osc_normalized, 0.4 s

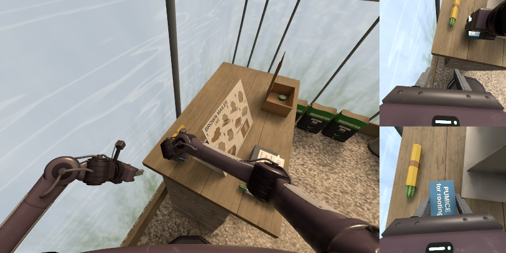R 556 40 855, 47 -18 -86, -36 -93 0, 59. L 417 233 943, 43 -18 -88, -38 -93 0, 56. Base. Head 0 49. Camera 134 3 1551, 65 0 -76, 0 -100 0

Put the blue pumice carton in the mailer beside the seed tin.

[-0.275, 0.002, 0.220, 0.000, 0.000, 0.000, -0.04, 0.000, 0.000, 0.000, 0.000, 0.000, 0.000, -0.01, 0.000, 0.000, 0.000, 0.000, 0.000]
